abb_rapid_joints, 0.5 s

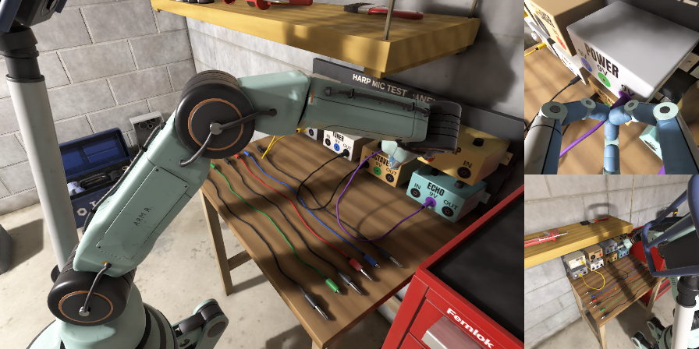R joints 24 24 71 62 65 29, 680 -69 147, 54 58 -61, 39 -82 -42, 2, tips 0 -10 133, 5 3 128, -9 6 133. Torso joints 8. Base. Camera 96 -428 535, 40 70 -60, 84 -53 -6
MoveAbsJ [23.6,23.9,70.9,62.0,64.8,28.9], vmax, fine, tool0;
g_MoveTo 2.1;
Set_thumb [0.0,-10.4,132.7];
Set_index [5.0,2.8,128.4];
Set_middle [-9.4,5.8,133.2];
Set_torso [7.8];
Set_base [0.0,0.0,0.0];

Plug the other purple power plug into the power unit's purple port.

MoveAbsJ [22.9,26.3,67.0,61.4,64.6,30.7], vmax, fine, tool0;
g_MoveTo 0.0;
Set_thumb [0.0,-2.2,127.7];
Set_index [2.2,1.5,126.6];
Set_middle [1.2,-1.2,125.1];
Set_base [-0.1,0.0,0.0];
